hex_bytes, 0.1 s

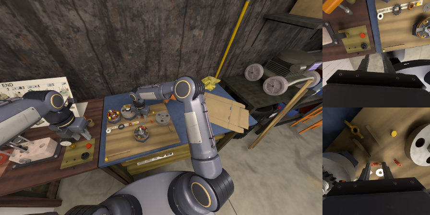R -131 629 472, 0 100 0, 95 0 -30, 34. L -352 462 238, 0 100 0, 100 0 1, 40. Base. Camera 666, 0 74 67, 100 0 0

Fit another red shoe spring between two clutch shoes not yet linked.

7CB8187607EB80B778BE3800800800800800800A32800800800
